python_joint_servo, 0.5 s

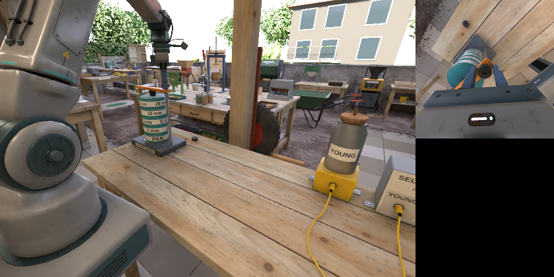R joints -10 26 12 84 -6 71 -109, 574 167 296, 0 -1 -100, -75 -66 1, 38. Torso joints 582. Base. Camera -32 -388 408, 79 46 -40, 50 -86 -1
arm.servo_j([-0.171, 0.453, 0.206, 1.458, -0.098, 1.247, -1.900])
arm.gripper.move(0.038)
torso.move(0.582)
base.move(0.000, 0.000, 0.000)

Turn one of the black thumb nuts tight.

arm.servo_j([-0.127, 0.456, 0.266, 1.461, -0.120, 1.244, -2.150])
arm.gripper.move(0.000)
